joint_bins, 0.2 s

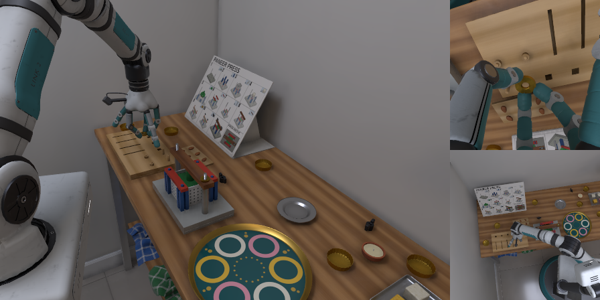R joints -67 37 87 0 55 31, 294 558 938, 0 1 -100, 81 59 1, 19, tips 0 -17 146, 105 -34 136, 11 15 145, -10 13 146, -103 -33 138. Torso joints 665. Base. Camera 282 -432 1416, 25 84 -49, 96 -27 3

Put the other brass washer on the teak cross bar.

135 108 134 128 142 121 6 128 130 127 125 129 129 127 126 127 130 127 127 129 128 128 128 128 128 128
